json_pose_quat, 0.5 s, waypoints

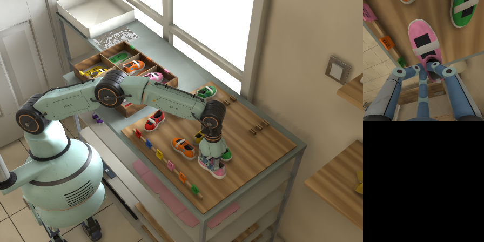R -598 -397 930, -7 -1 -100, -79 -61 6, 2, tips 0 -7 147, 10 7 147, -7 3 146. Base. Camera -1265 309 2144, 54 -45 -71, -63 -77 1
{"arm": {"position": [-0.598, -0.397, 0.930], "rotation": [0.018, 0.898, -0.439, -0.028], "gripper": 0.002, "thumb": [0.000, -0.007, 0.147], "index": [0.010, 0.007, 0.147], "middle": [-0.007, 0.003, 0.146]}, "base": [0.000, 0.000, 0.000]}

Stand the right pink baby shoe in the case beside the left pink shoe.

{"arm": {"position": [-0.585, -0.399, 0.939], "rotation": [0.017, 0.891, -0.453, -0.028], "gripper": 0.000, "thumb": [0.000, 0.002, 0.142], "index": [-0.002, -0.002, 0.140], "middle": [0.005, -0.003, 0.139]}}
